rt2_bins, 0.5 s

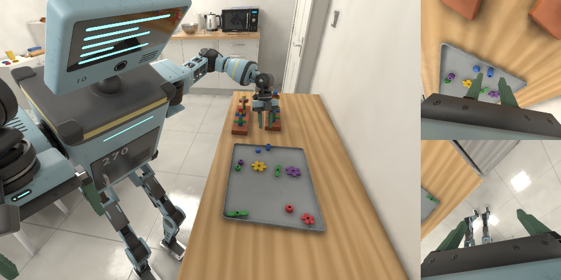R 420 -269 1145, 0 0 -100, 0 -100 0, 110. L 346 562 887, 26 -25 -93, 69 72 0, 35. Base. Camera 712 -247 1429, -54 61 -58, 77 64 -5

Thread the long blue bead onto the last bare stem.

0 128 128 128 128 128 128 0 161 102 96 120 118 122 174 128 128 128
